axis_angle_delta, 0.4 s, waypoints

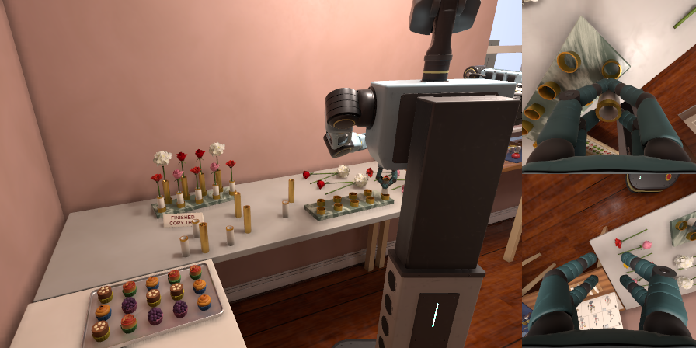R 501 -390 1135, 0 0 -100, 0 100 0, 32, tips 19 -24 131, 19 24 131, -19 24 131, -19 -24 131. L 455 -65 897, 0 1 -100, -42 -91 -1, 0, tips 20 2 129, 19 -4 130, -19 -3 130, -19 3 129. Base. Camera -831 439 1442, 93 4 -35, 3 -100 -3

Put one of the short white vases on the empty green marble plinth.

right position: 0.0 0.0 0.0; rotation: -0.96 0.24 0.14 0.1; gripper: 3.1; thumb: 0.0 0.0 0.0; index: 0.0 0.1 0.0; middle: 0.0 0.1 0.0; ring: 0.0 -0.1 0.0
left position: 0.0 -0.2 -0.2; rotation: -0.55 0.16 0.82 1.2; thumb: -0.1 -0.6 -0.3; index: 0.0 1.1 -0.5; middle: 0.0 1.0 -0.5; ring: 0.0 -1.0 -0.5
base: 0.0 0.0 0.0
